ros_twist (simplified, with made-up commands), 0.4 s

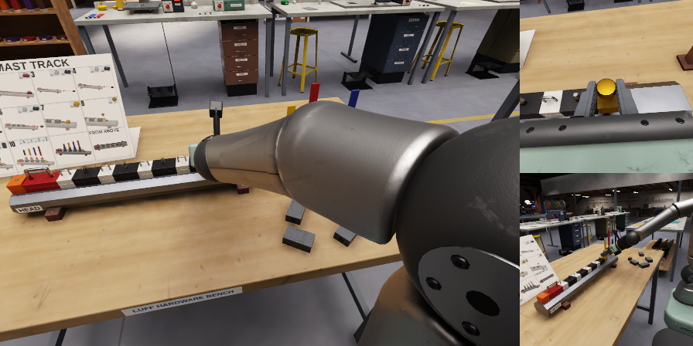R 542 154 961, 86 2 -51, 3 -100 0, 27. Base. Head -10 41. Camera 16 136 1330, 74 -13 -66, -17 -99 0

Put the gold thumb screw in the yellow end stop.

twist: {linear: {x: 0.000, y: 0.000, z: -0.023}, angular: {x: 0.00, y: 0.00, z: 0.00}}
gripper: {position: 0.000}
cmd_vel: {linear: {x: 0.000, y: 0.000}, angular: {z: 0.000}}
head: {pan: 0.00, tilt: 0.00}
